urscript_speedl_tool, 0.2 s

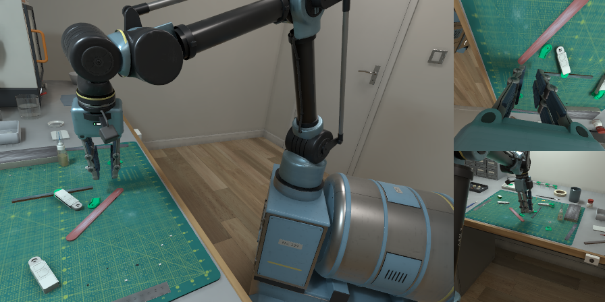R -241 298 504, -8 97 21, -93 0 -36, 25. Camera 371, 5 41 91, 99 -12 0

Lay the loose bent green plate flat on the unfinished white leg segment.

speedl(in_tool([0.025, 0.032, 0.061, 0.00, 0.00, 0.00]), a=5)
rq_move(203)
